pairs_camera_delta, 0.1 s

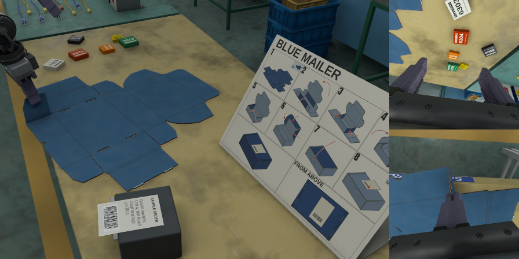R -428 -84 1056, 15 74 65, -63 -44 64, 2. L -450 -383 1236, 38 56 74, -55 -50 66, 94. Base. Camera 1489, 0 -80 -60

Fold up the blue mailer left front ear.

R: position x=-4 y=-8 z=+17 rotation rx=+0.5 ry=+3.8 rz=+3.2 grip=-2 | L: position x=-1 y=-1 z=+0 | base forward=+0 left=+0 turn_left=+0.0
